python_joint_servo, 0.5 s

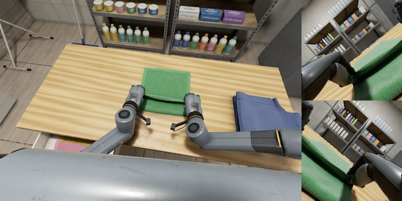R joints 34 56 -99 107 -44 -74 126, 466 -146 846, 54 -3 -84, 84 0 54, 0, tips 15 36 124, 24 52 125, 6 53 126, -13 48 121. L joints -11 25 -43 99 -65 -33 86, 487 83 846, 53 -5 -85, -84 12 -53, 1, tips 16 -36 125, 24 -53 126, 6 -54 126, -13 -47 121. Torso joints 746. Base. Head 5 62. Camera 114 5 1482, 47 4 -88, 9 -100 0
right.servo_j([0.596, 0.984, -1.730, 1.870, -0.768, -1.286, 2.194])
right.gripper.move(0.000)
right.move_thumb(0.015, 0.036, 0.124)
right.move_index(0.024, 0.052, 0.125)
right.move_middle(0.006, 0.053, 0.126)
right.move_ring(-0.013, 0.048, 0.121)
left.servo_j([-0.187, 0.445, -0.752, 1.728, -1.127, -0.583, 1.505])
left.gripper.move(0.001)
left.move_thumb(0.016, -0.036, 0.125)
left.move_index(0.024, -0.053, 0.126)
left.move_middle(0.006, -0.054, 0.126)
left.move_ring(-0.013, -0.047, 0.121)
torso.move(0.746)
base.move(0.000, 0.000, 0.000)
head.move(0.085, 1.080)

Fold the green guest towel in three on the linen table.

right.servo_j([0.567, 0.943, -1.739, 1.795, -0.891, -1.358, 2.248])
right.move_thumb(0.021, 0.070, 0.109)
right.move_index(0.022, 0.031, 0.116)
right.move_middle(0.006, 0.042, 0.120)
left.servo_j([-0.194, 0.461, -0.738, 1.662, -1.440, -0.559, 1.813])
left.gripper.move(0.000)
left.move_thumb(0.021, -0.071, 0.109)
left.move_index(0.022, -0.032, 0.117)
left.move_middle(0.006, -0.044, 0.120)
left.move_ring(-0.013, -0.048, 0.120)
head.move(0.083, 1.079)
